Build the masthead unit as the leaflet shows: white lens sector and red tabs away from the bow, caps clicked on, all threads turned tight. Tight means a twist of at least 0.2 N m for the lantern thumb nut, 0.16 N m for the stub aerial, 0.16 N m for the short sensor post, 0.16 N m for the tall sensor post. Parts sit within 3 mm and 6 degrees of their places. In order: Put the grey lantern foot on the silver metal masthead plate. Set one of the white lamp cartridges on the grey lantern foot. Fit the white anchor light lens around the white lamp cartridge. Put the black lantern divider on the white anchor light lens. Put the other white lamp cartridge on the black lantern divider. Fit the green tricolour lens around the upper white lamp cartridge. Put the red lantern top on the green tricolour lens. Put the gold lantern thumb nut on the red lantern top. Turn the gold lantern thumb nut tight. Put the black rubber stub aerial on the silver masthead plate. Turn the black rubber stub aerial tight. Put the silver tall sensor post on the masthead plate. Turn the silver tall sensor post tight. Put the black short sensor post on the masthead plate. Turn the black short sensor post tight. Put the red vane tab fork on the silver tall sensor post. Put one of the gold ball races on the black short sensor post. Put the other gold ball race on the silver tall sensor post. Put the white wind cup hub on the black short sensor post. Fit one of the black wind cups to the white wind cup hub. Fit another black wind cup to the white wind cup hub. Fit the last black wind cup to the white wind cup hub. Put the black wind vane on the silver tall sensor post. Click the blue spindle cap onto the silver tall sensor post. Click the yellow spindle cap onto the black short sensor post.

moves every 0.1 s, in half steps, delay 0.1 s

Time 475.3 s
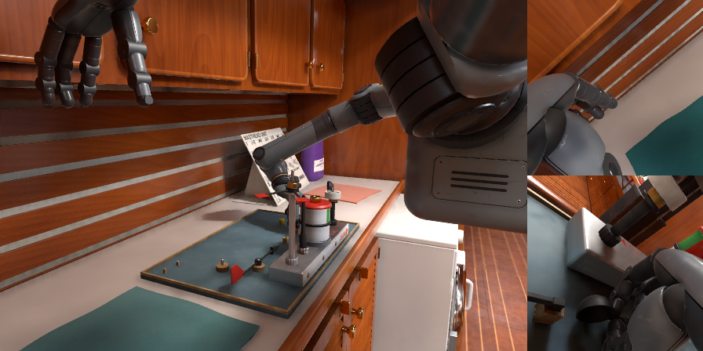C511 R527592510498596472556478420000t517536608i524552610m506544575r487540566e573502505 L455498361500600500586500450096t517513622i529394623m506393625r482393621e538455282

Rt501504497i500496496m500500497r500500497
Rm500500497
Rt500504499i500497499m500500497r500500497
R500498500t500502500i500499500m500500497r500500497
R500494500m500500497
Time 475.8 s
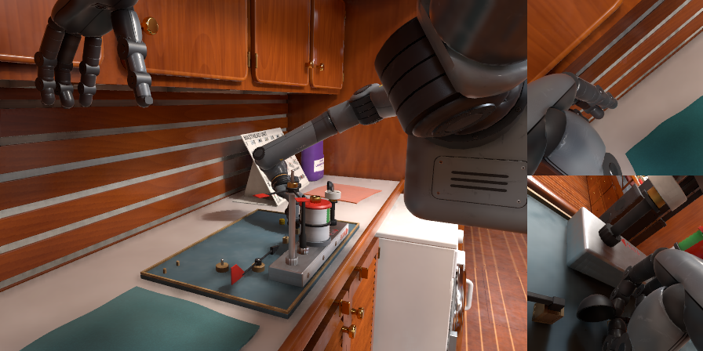C511 R527592510498596472556478420000t518536607i524552608m506544571r487540563e573502505 L455498361500600500586500450096t517513622i529394623m506393625r482393621e538455282

R500488500m500500497r500501498
R500482500i500498499
R500480500500502500500
R500474500500510500500
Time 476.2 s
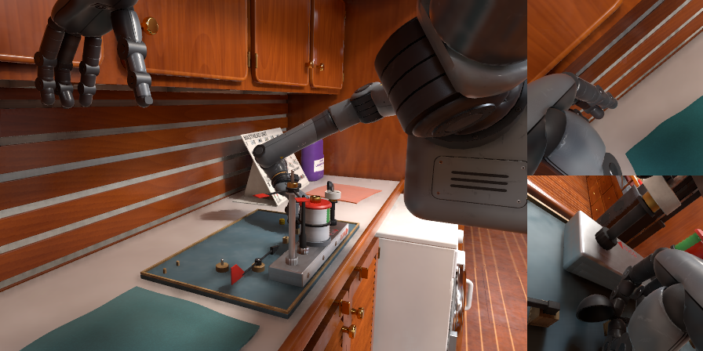C511 R527590510498596472556478420000t517536607i524552609m506544568r487541560e574501506 L455498361500600500586500450096t517513622i529394623m506393625r482393621e538455282

R501466499500522500500
R504450498500538500500e550458517
R506436500500550500500e566448518
R507424498499558501500e587442513
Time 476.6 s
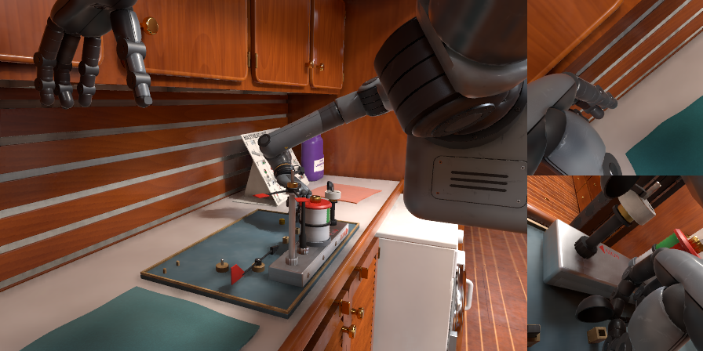C511 R527583510494596473543479412000t517536607i524552609m506544567r487541560e580495508 L455498361500600500586500450096t517513622i529394623m506393625r482393621e538454282

R513418495499564501500t501503499i500497499e601438507
R517414494499568501500t501504498i500496498m500500498r500501499e613436496
R522414491499566501500t501505498r500501498e618442485
R532420486500566500500i500495497m500500497r500501498e626446470
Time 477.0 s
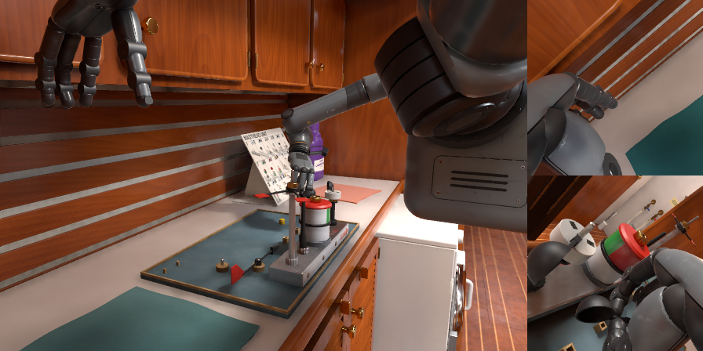C511 R528566510482596479500479402000t517537607i524552609m506544567r487542560e601482510 L455498361500600500586500450096t517513622i529394623m506393625r482393621e538454282

R545430482500566500500t501506498m500501498r500501498
R561452475499566501500t501505498
R574476473499566501500
R575496472499562501500i500495497
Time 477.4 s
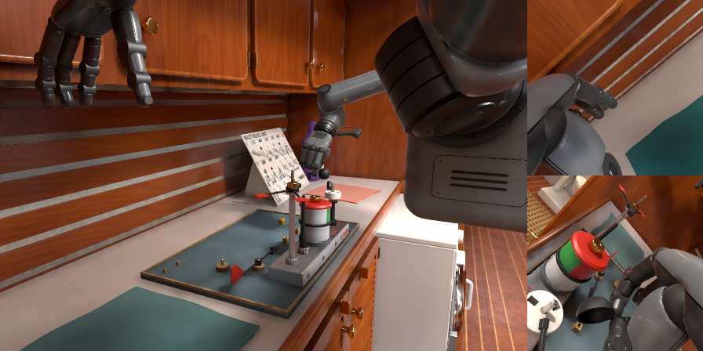C511 R537551506475596491454480414000t517538607i524551608m506545564r486543557e629472500 L455498361500600500586500450096t517513622i529394623m506393625r482393621e538454282

R568506474499556501500
R553510478499546501500
R536510485500532500500
R520508494500516500500
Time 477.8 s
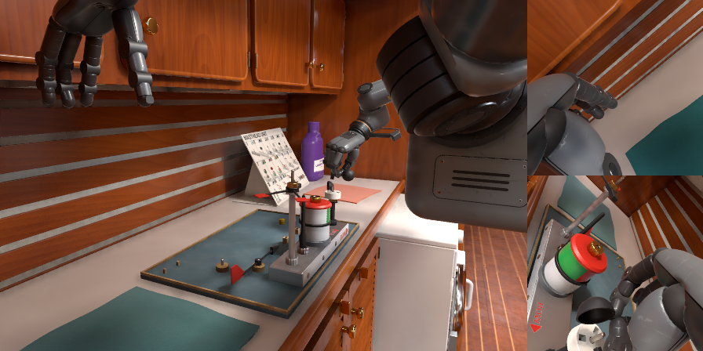C511 R552551501472596502423479440000t517538607i524551608m506545564r486543557e649467483 L456498361500600500586500450096t517513622i529394623m506393625r482393621e538454282

hold
R500500500499500499500i500495498m500500499r500500499
R500500500t501502499i500497499m500499500
Ri500498499m500499502r500499501
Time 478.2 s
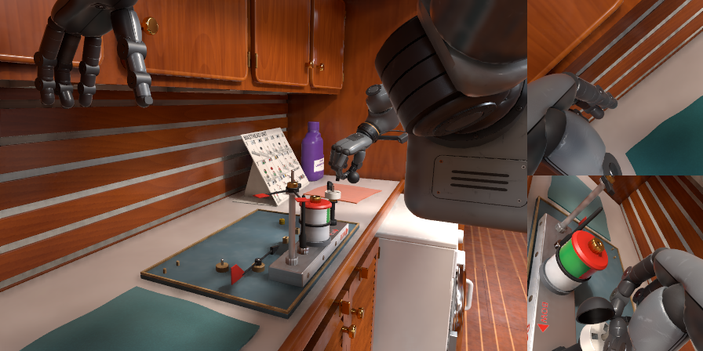C511 R554552500473596503418479446000t517538607i524551609m506545564r486543557e651466479 L455498361500600500586500450096t517513622i529394623m506393625r482393621e538454282

R500502500r500499503
R501518499m500500503r500499503
R501532499
R500534500499502499500
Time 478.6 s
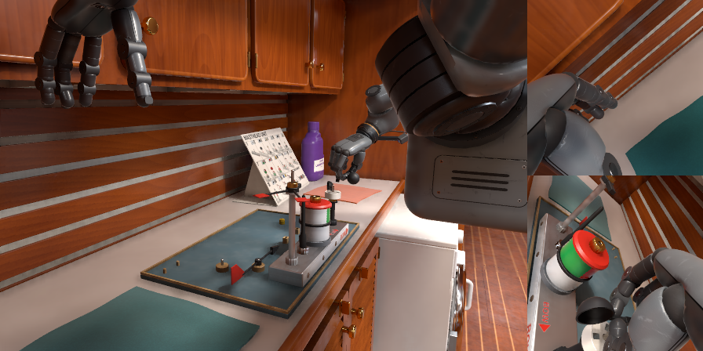C511 R554554500473596503418479446000t517537607i524552609m506544566r487542559e651466480 L455498360500600500586501450096t517513622i529394623m506393625r482393621e538454282

R500526500
R500514500
R500506500
R501504499
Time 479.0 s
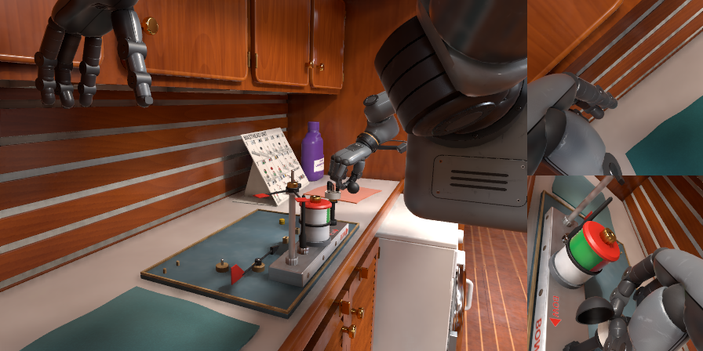C511 R554560500474596503418479447000t517537607i524552609m506544567r487542559e649467483 L455498361500600500586500450096t517513622i529394623m506393625r482393621e538454282

R501506499
R500506500
R499504501
hold
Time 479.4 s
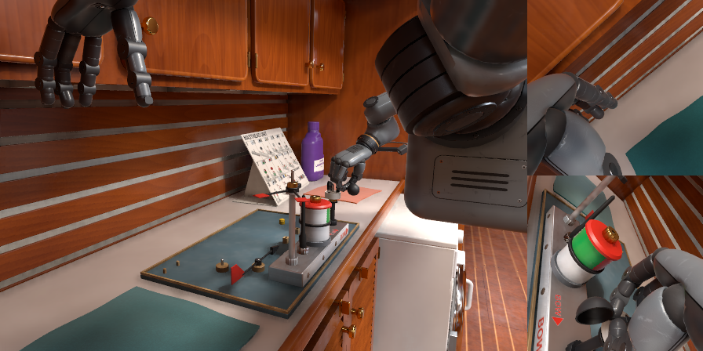C511 R555561500474596503418479447000t517537607i524552609m506544567r487542559e649467483 L455498361500600500586500450096t517513622i529394623m506393625r482393621e538454282

hold
hold
R501502499
R500506500499500501500
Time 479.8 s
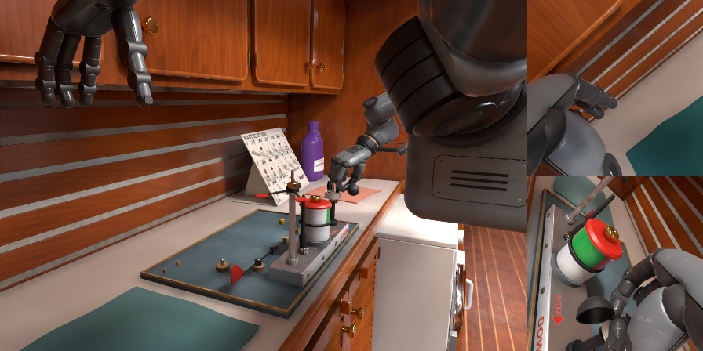C511 R554561500474596503418479447000t517537607i524552609m506544567r487542559e648467483 L455498361500600500586500450096t517513622i529394623m506393625r482393621e538454282

R500510500
R500510500497500500500
R500510500
R500508500
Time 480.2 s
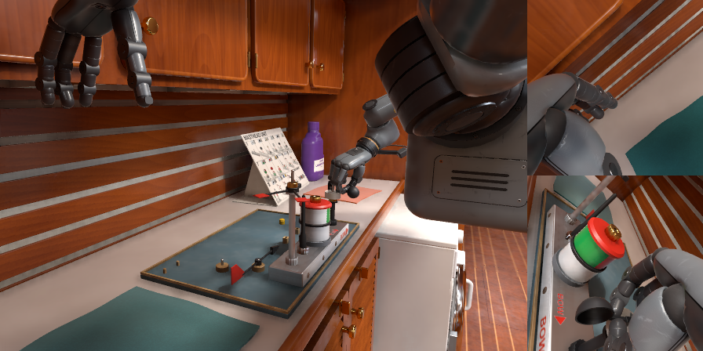C511 R554563500473596502418478448000t517537607i524552609m506544567r487542559e648468484 L455498361500600500586500450096t517513622i529394623m506393625r482393621e538454282

R500506500
hold
hold
R502500504500480500500
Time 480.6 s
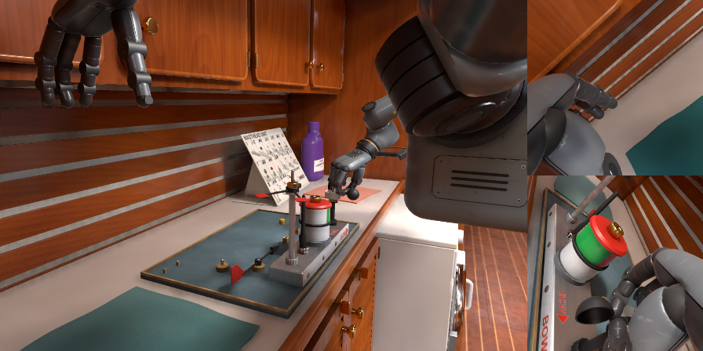C511 R554564500473596501418478448000t517537607i524552609m506544567r487542559e647468485 L455498361500600500586500450096t517513622i529394623m506393625r482393621e538454282

R503500508500460500500
R503500514500444500500
R502500516500436500500t502503499i500496498
R499500518501428499500m500500499
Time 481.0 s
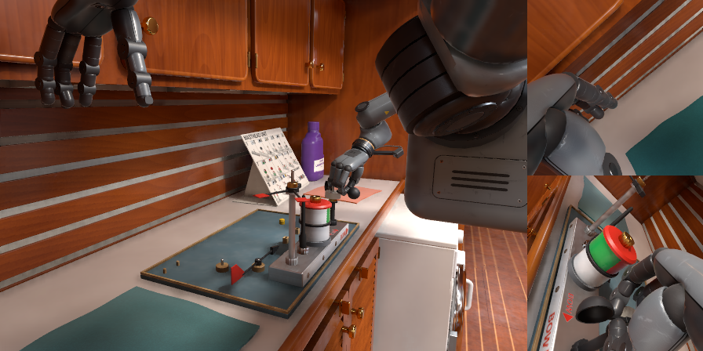C511 R555564501473596495433478429000t517537607i524552609m506544567r487542559e643470490 L455498361500600500586501450096t517513622i529394623m506393625r482393621e538454282

R498500517500424497500t502504498i500495497m500500498r500500499
R494500519500418497500t501505498r500501498
R491500519500414497500t501506498m500500498
R489500517501412499500i500494497e402520540
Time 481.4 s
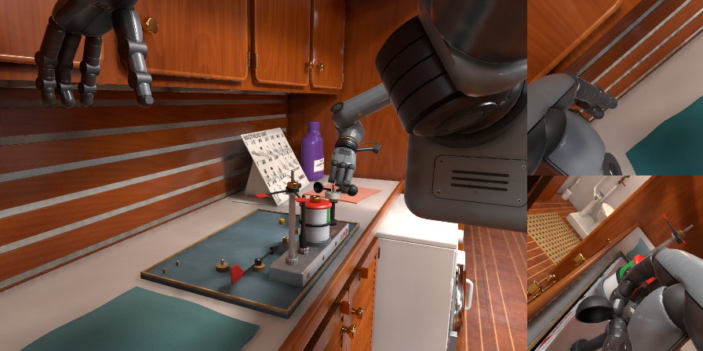C511 R555564504480596482481478404000t517537607i524551609m506544565r487542558e628474501 L455498361499600500586501450096t517513622i529394623m506393625r482393621e538454282

R486502515501412499500r500500499e403514530
R483500512501416499500m500501499e412514521
R483500509500420497500e420512513
R483502506501426499500
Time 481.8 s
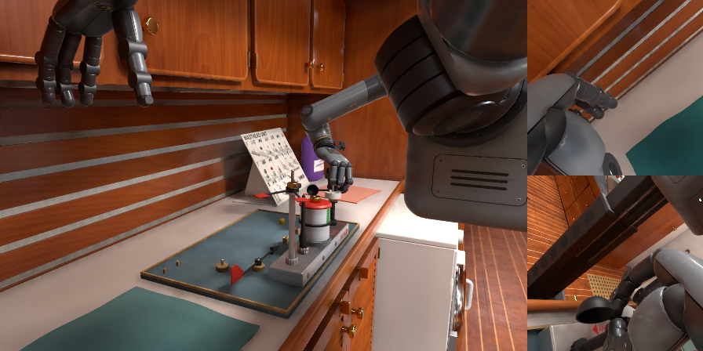C511 R553564508495596474542478412000t517537607i524551609m506545564r486543557e608477508 L455498361499600500586501450096t517513622i529394623m506393625r482393621e538454282

R483502503501432499500
R486500500501440499500
R490500499501450499500
R493502499501470499500
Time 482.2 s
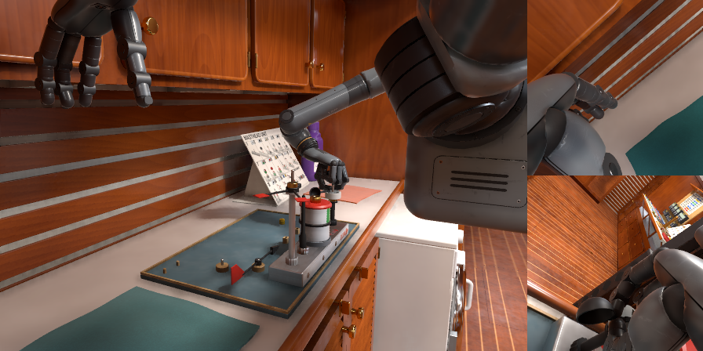C511 R551564509509596474579478443000t517537607i524551609m506545563r486543557e596480509 L455498361500600500586500450096t517513622i529394623m506393625r482393621e538454282

R497502497
hold
Rt502505498i500495497
Rt502504498i500496497
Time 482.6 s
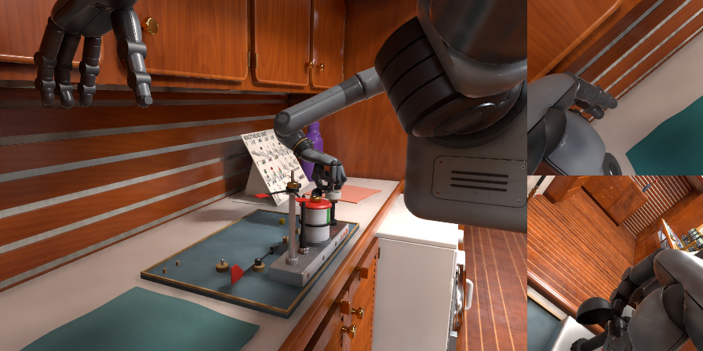C511 R550564509513596476586477454000t517537607i524551609m506545563r486543557e594480509 L455498361500600500586500450096t517513622i529394623m506393625r482393621e538454282

Rt501501499i500499499
Rt500499500i500501500
Rt500499500i500501500
Rt500498500i500502500
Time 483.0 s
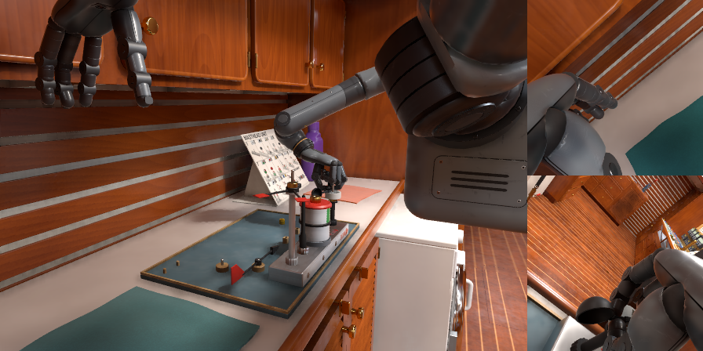C511 R550564509512596476586478454000t517536607i524552609m506545563r486543557e594480509 L455498361500600500586500450096t517513622i529394623m506393625r482393621e538454282

Rt500498500i500502500
Rt500494501i501507500m500499502r500499501
Rt500494500i501509500m500499505r500499505
Rt500497500m500500506r500499505
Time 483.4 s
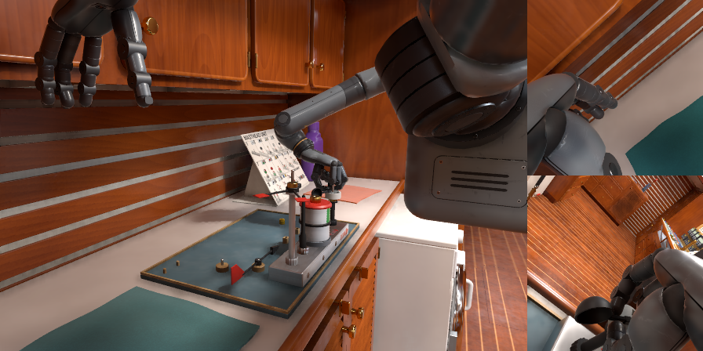C511 R550564509512596476586478454000t517533607i525555609m506545564r486542557e594480509 L455498361500600500586500450096t517513622i529394623m506393625r482393621e538454282

Rt500501500i500503500m500500506r500499505
Rt500501500m500500506r500499505
Rm500499505r500499504
R500494500t500499500i500501500
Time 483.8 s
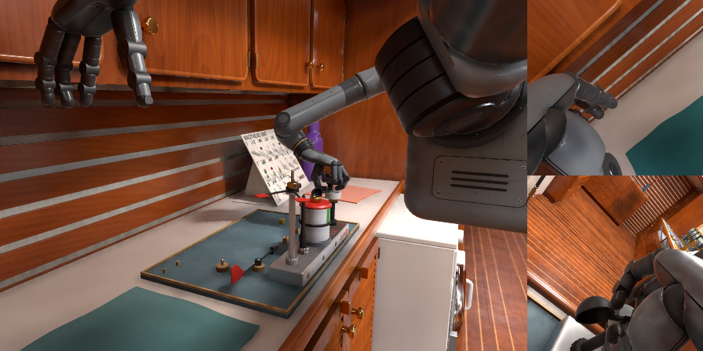C511 R550564509512596476586478454006t517531607i525562609m506544572r487541564e594480509 L455498361500600500586500450096t517513622i529394623m506393625r482393621e538454282

R500468500r500500502
R493448502500502503500r500500501
R463462501500514503500e483490498
R431494504499526501500e445508498
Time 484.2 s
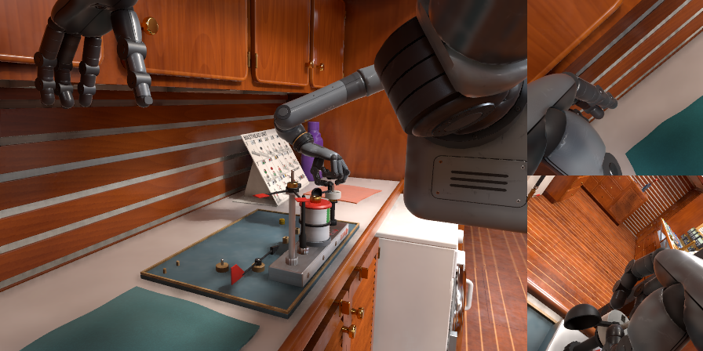C511 R549558509512597477586478453007t517530607i525563609m506544575r487540567e596478509 L455498361500600500586500450096t517513622i529394623m506393625r482393621e538454282

R422540522497530500500e425532495
R431572545499532501500
R460584566499532501500
R488580577500530503500
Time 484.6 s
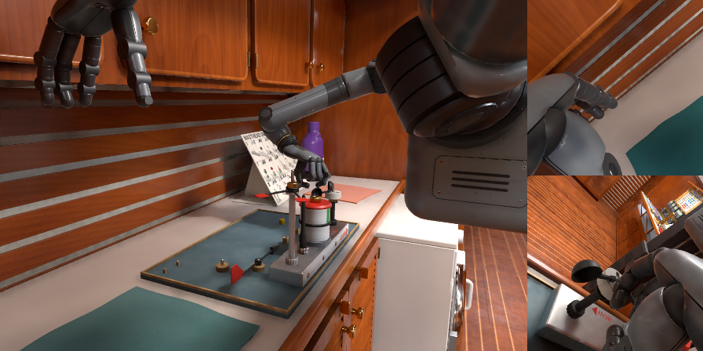C511 R534564513506596474574478437007t517530607i525563609m506544575r487540567e581484508 L455498360500600500586501450096t517513622i529394623m506393625r482393621e538454282

R505574565502526504500
R507564542502522504500
R503538520501512501500
hold
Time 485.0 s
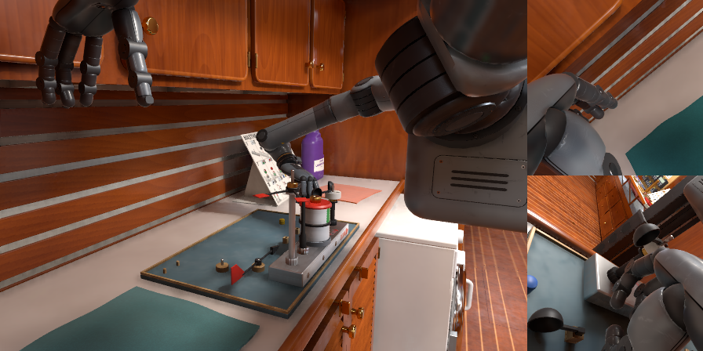C511 R533580526499596472560478423007t517530607i525563609m506544575r487540567e573499505 L456498361499600500586501450096t517513622i529394623m506393625r482393621e538454282

hold
hold
R513514504501502501500
R521528506500504500500e506510500
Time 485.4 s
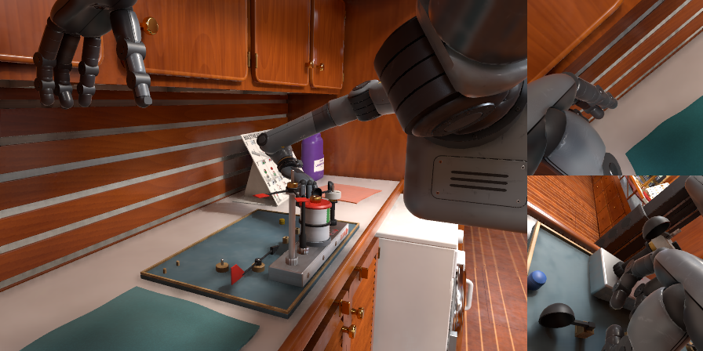C511 R533581527499596473559479422007t517530607i525563609m506544575r487540567e572500505 L455498361500600500586500450096t517513622i529394623m506393625r482393621e538454282

R519540504500504500500e497518497
R507542501499504501500t501503500i500497500e487524491
R501536499t500505500i499495500e485528489
R500524500500502500500
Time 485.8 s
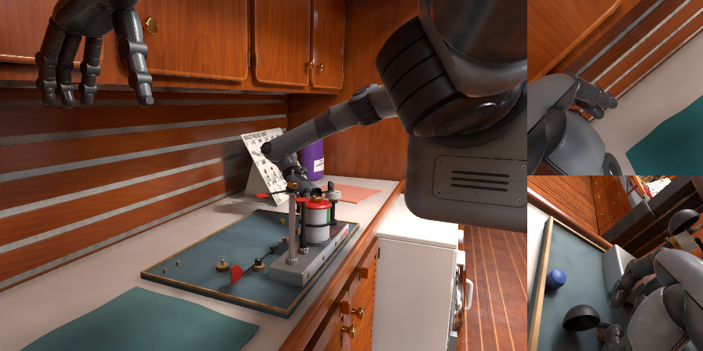C511 R536589528497596473557479421006t517530607i525562609m506544575r487540567e571504504 L456498361500600500586500450096t517513622i529394623m506393625r482393621e538454282

R500512500t500503500i500495500
R500504500t500502500i499495500
Rt500502500i500495500
Rt500503500i500495500
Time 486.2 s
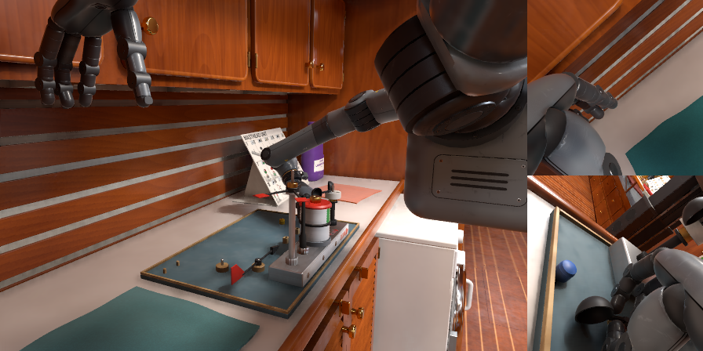C511 R536592528497596472556479420000t517535607i525556609m506544575r487540567e570507503 L455498361500600500586500450096t517513622i529394623m506393625r482393621e538454282

Rt500504500
Rt500500499i500499499
Rt500502498i500497497m500500498r500500498
Rt501505497i500495496m500500497r500500497
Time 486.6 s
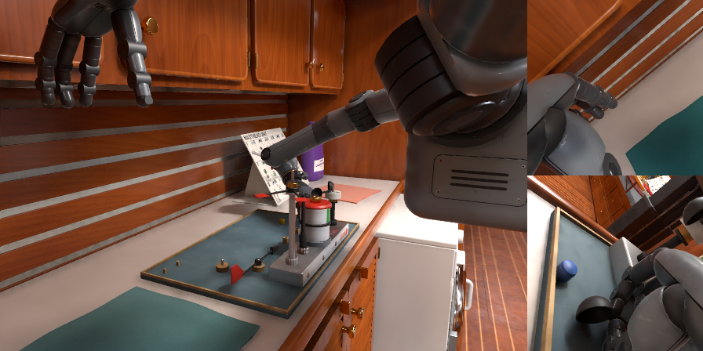C511 R536592528497596473556479420000t517536608i524552609m506544575r487540567e570507503 L455498361500600500586500450096t517513622i529394623m506393625r482393621e538454282

Rt501504498i500497498m500500497r500500497
Rt500503499i500499500m500500497r500500497
Rm500500497r500500497
Rm500500497r500500497
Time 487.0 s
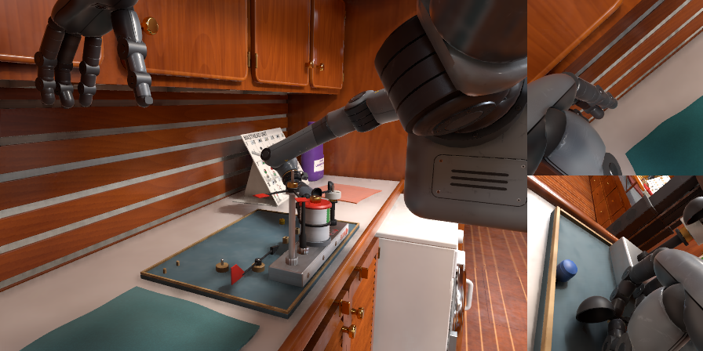C511 R536592528497596473556479420000t518536607i524552608m506544571r487540563e570507503 L455498361500600500586500450096t517513622i529394623m506393625r482393621e538454282

Ri500498499m500500497r500501498
hold
hold
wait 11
R500494500
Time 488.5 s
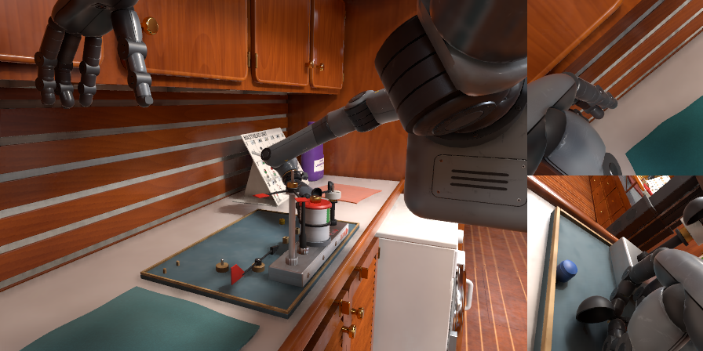C511 R536592528497596472556479420000t517536607i524552608m506544567r487541560e570507503 L455498361500600500586500450096t517513622i529394623m506393625r482393621e538454282

R500488500
R500482500
R501480499500502500500
R501472499500512500500
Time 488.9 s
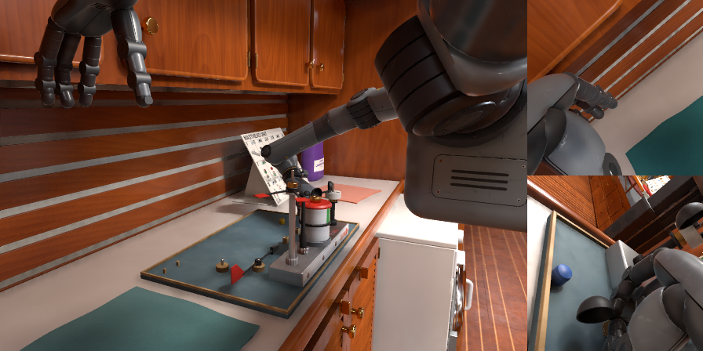C511 R536590528497596473556479420000t517536607i524552608m506544567r487541560e571505504 L455498361500600500586500450096t517513622i529394623m506393625r482393621e538454282

R501462499500524500500
R503446500500536500500
R506432497500548500500
R508418494499558501500t501503499i500497499
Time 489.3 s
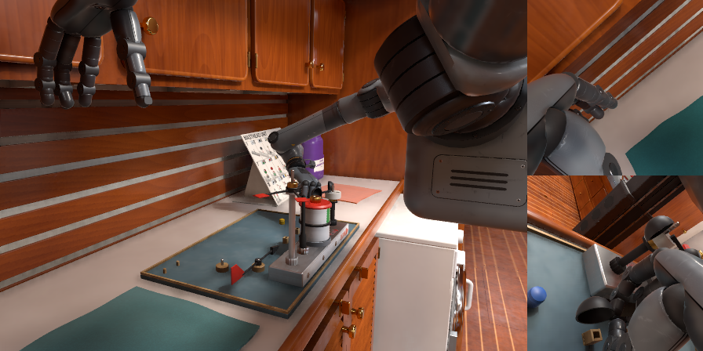C511 R536580528492596474539479410000t517536607i524552608m506544567r487541560e579498508 L455498361500600500586500450096t517513622i529394623m506393625r482393621e538454282

R511408488499564501500t501504499m500501499r500500499
R515404481499566501500i500496498m500501498r500501498
R520408472499568501500t501505498
R528418461499566501500i500495497m500500498r500501498
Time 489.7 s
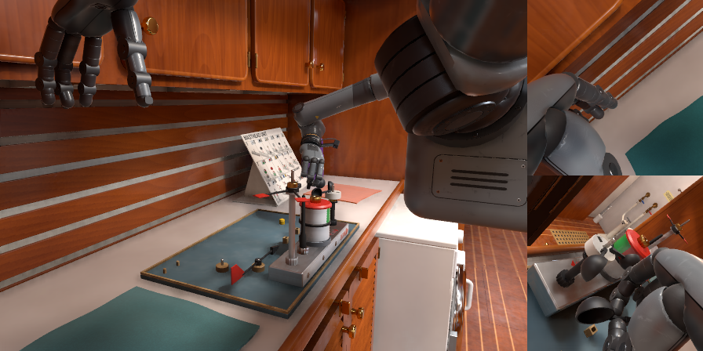C511 R538561525481596481494479402000t517537607i524552609m506545566r487542559e602484510 L455498361500600500586500450096t517513622i529394623m506393625r482393621e538454282

R537430449499566501500t501505498m500500498
R545456435499566501500t502506498i500494497
R550478423499566501500r500500499
R550496423499562501500e614472407
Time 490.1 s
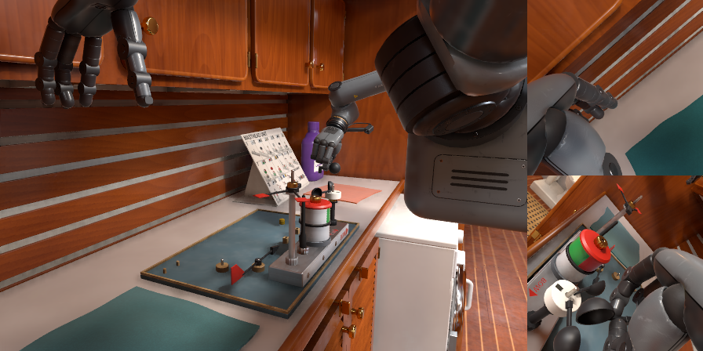C511 R546549513474596493448480417000t517537607i524551609m506545564r486543557e631472499 L455498361500600500586500450096t517513622i529394623m506393625r482393621e538454282

R544506432499556501500e595482408
R531518449499546501500
R519526471499534501500
R508520488499518501500
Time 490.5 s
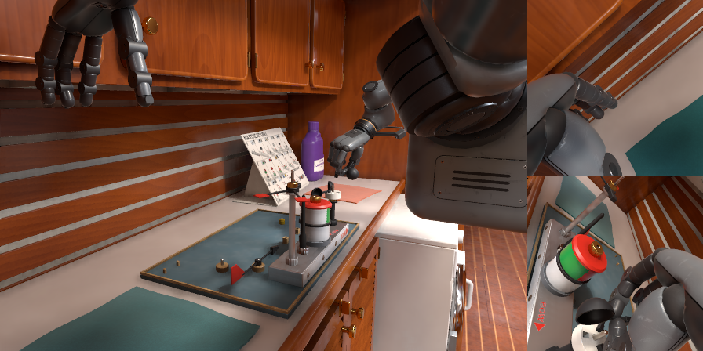C511 R554551501472596503421479442000t517537607i524551609m506545564r486543557e650467481 L456498360500600500586500450096t517513622i529394623m506393625r482393621e538454282

R501510499500506500500
Rt502504498i500496498
Rt501502499i500498499m500500501r500500501
R500500500m500500502r500500502
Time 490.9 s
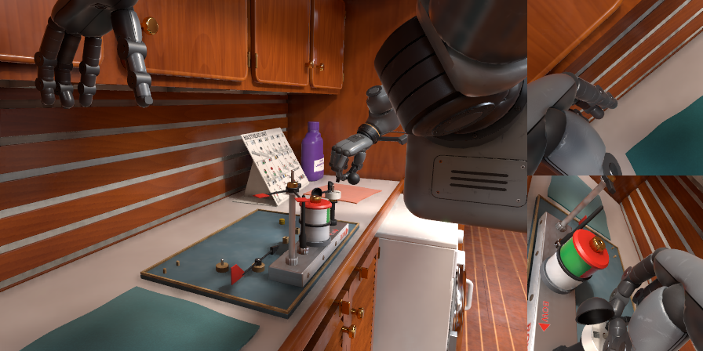C511 R554553500472596504418479447000t517537607i524551609m506545564r486543557e652466479 L455498361500600500586500450096t517513622i529394623m506393625r482393621e538454282

R499514499499502499500m500500503r500499502
R497530497497504497500i500497498r500499502
R497532497497504497500
R499524499500504497500
